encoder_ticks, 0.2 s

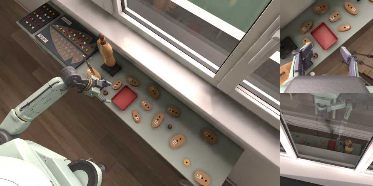R joints -119 98 75 121 -119 -74 34, 534 270 153, 38 -26 -89, -60 -80 -2, 85. Torso joints 611. Base. Camera 410 -127 1006, 27 30 -92, 71 -70 -2
693,3169,2904,3426,694,1205,2433,85,611,0,0,2048

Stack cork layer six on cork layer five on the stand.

685,3161,2907,3471,787,1257,2234,85,612,0,0,2048
